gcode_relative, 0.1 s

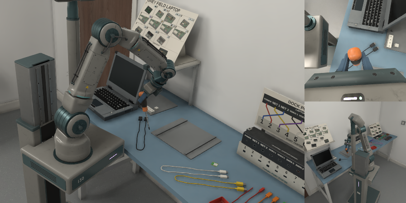R 121 409 202, -51 -2 -86, -5 100 0, 33. Base. Camera 963 -824 1013, -47 74 -48, 82 57 8

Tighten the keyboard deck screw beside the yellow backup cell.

G91 G1 X-19.2 Y-1.9 Z-2.0 A-0.2 B4.0 C-0.2 S19.8
